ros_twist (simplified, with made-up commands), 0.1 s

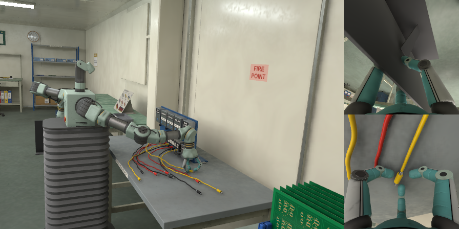R 622 -484 5, 10 -7 -99, 92 37 7, 35, tips 0 -26 133, 22 13 132, -22 13 132. L -64 678 51, -2 25 -97, 3 -97 -25, 0, tips 0 7 146, 5 -6 146, -4 -6 145. Base. Camera -171 -1944 650, 40 90 -18, 92 -39 6

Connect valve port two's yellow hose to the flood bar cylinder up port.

right_twist: {linear: {x: 0.001, y: 0.001, z: 0.071}, angular: {x: 0.00, y: 0.00, z: 0.00}}
right_gripper: {position: 0.035}
right_thumb: {thumb_x: 0.000, thumb_y: 0.000, thumb_z: 0.000}
right_index: {index_x: 0.000, index_y: 0.000, index_z: 0.000}
right_middle: {middle_x: 0.000, middle_y: 0.000, middle_z: 0.000}
left_twist: {linear: {x: 0.000, y: 0.000, z: 0.000}, angular: {x: 0.00, y: 0.00, z: 0.00}}
left_gripper: {position: 0.058}
left_thumb: {thumb_x: 0.000, thumb_y: 0.000, thumb_z: 0.000}
left_index: {index_x: 0.000, index_y: 0.000, index_z: 0.000}
left_middle: {middle_x: 0.000, middle_y: 0.000, middle_z: 0.000}
cmd_vel: {linear: {x: 0.000, y: 0.000}, angular: {z: 0.00}}
